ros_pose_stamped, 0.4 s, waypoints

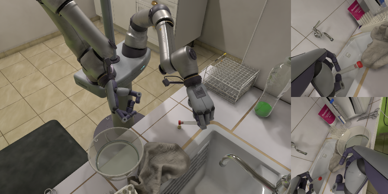R 446 -367 1007, 85 41 -31, 26 -86 -43, 10, tips 17 29 113, 25 73 114, 6 37 99, -11 31 88. L 648 -277 963, 31 -7 -95, -73 62 -28, 0, tips 17 -40 113, 24 -60 113, 6 -32 79, -11 -28 71. Camera 751 -775 1583, -40 58 -71, 82 57 0
right_pose: {position: {x: 0.4463, y: -0.3669, z: 1.0073}, orientation: {x: -0.810, y: 0.009, z: -0.525, w: 0.262}}
right_gripper: {position: 0.0099}
right_thumb: {thumb_x: 0.0173, thumb_y: 0.0286, thumb_z: 0.1127}
right_index: {index_x: 0.0252, index_y: 0.0735, index_z: 0.1141}
right_middle: {middle_x: 0.0055, middle_y: 0.0365, middle_z: 0.0986}
right_ring: {ring_x: -0.0109, ring_y: 0.0306, ring_z: 0.0883}
left_pose: {position: {x: 0.6485, y: -0.2773, z: 0.9629}, orientation: {x: -0.426, y: 0.890, z: -0.098, w: 0.128}}
left_gripper: {position: 0.0000}
left_thumb: {thumb_x: 0.0170, thumb_y: -0.0397, thumb_z: 0.1134}
left_index: {index_x: 0.0239, index_y: -0.0599, index_z: 0.1132}
left_middle: {middle_x: 0.0055, middle_y: -0.0319, middle_z: 0.0785}
left_ring: {ring_x: -0.0110, ring_y: -0.0281, ring_z: 0.0708}

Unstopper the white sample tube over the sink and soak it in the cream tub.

right_pose: {position: {x: 0.4813, y: -0.3419, z: 0.9967}, orientation: {x: -0.808, y: -0.005, z: -0.471, w: 0.355}}
right_gripper: {position: 0.0098}
right_thumb: {thumb_x: 0.0173, thumb_y: 0.0284, thumb_z: 0.1128}
right_index: {index_x: 0.0250, index_y: 0.0729, index_z: 0.1140}
right_middle: {middle_x: 0.0055, middle_y: 0.0369, middle_z: 0.0991}
right_ring: {ring_x: -0.0109, ring_y: 0.0312, ring_z: 0.0878}
left_pose: {position: {x: 0.6603, y: -0.2859, z: 0.9874}, orientation: {x: -0.298, y: 0.923, z: -0.157, w: 0.184}}
left_gripper: {position: 0.0003}
left_thumb: {thumb_x: 0.0185, thumb_y: -0.0484, thumb_z: 0.1073}
left_index: {index_x: 0.0229, index_y: -0.0513, index_z: 0.1078}
left_middle: {middle_x: 0.0055, middle_y: -0.0320, middle_z: 0.0785}
left_ring: {ring_x: -0.0109, ring_y: -0.0282, ring_z: 0.0706}
